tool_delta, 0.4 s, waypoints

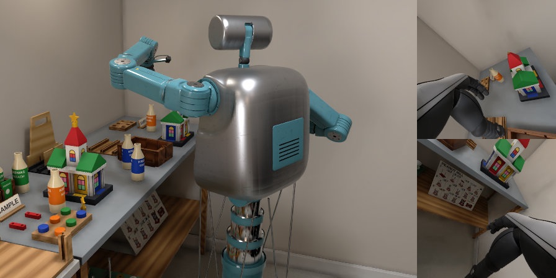R 242 664 1821, 7 100 -7, -71 9 70, 96, tips 15 -12 123, 21 106 124, 4 106 125. L -250 366 1808, 0 100 1, 25 2 -97, 69, tips 15 -4 124, 21 -89 126, 4 -88 125. Base. Camera 664, 1 31 95, 100 -4 0

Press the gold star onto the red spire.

R500500500500500500500 L500500500500500500501t500501500i500500500m500500500 B467457603
